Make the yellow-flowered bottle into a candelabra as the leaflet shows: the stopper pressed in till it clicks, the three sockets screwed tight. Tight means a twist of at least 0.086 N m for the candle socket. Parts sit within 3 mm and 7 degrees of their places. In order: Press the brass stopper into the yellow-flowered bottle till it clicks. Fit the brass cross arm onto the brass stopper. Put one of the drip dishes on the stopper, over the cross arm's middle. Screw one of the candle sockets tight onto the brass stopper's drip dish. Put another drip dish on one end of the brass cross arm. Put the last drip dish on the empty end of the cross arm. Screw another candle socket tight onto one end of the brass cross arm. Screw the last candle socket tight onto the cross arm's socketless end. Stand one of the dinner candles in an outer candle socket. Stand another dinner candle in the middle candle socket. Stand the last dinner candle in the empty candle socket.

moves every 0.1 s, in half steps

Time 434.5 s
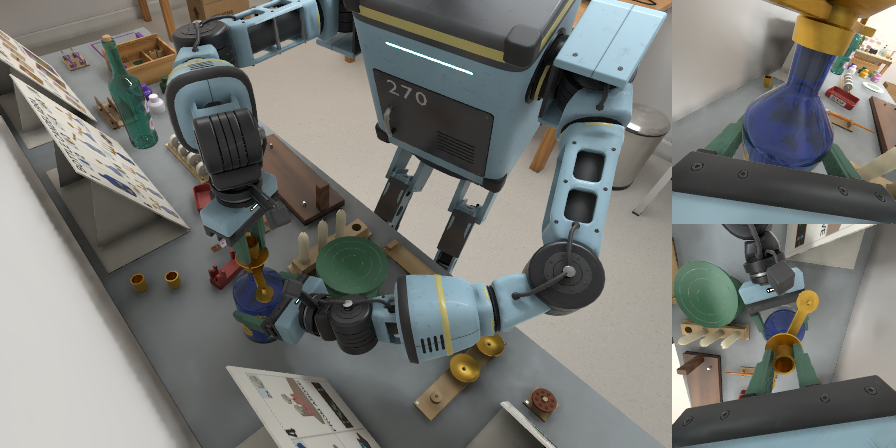C548 R471634362500600499441499419027e446589436 L465666364418534546549500587089e584625345

R500502502504612499500e500496500
R500502502504610499500
R500502502504610499500
R500502502504610499500
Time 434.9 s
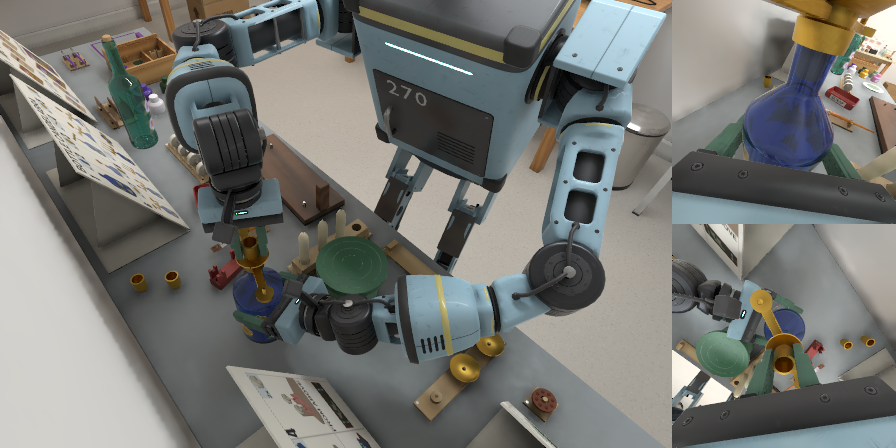C548 R471634362500600499401500489027e446589435 L465666364418534546549500587089e584626344

R500502502502610499500
R501502502502610499500
R501502502502612499500
R501502502502612499500
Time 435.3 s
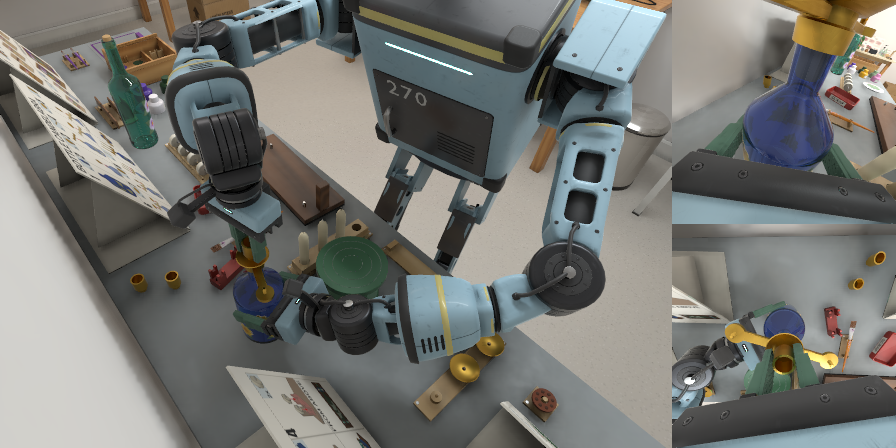C548 R471634362500600499426500567027e446589435 L465666364418534546549501587089e584626344

R500502502502610499500
R500502502502610499500
R502502500502610499500
R502502500504610501500
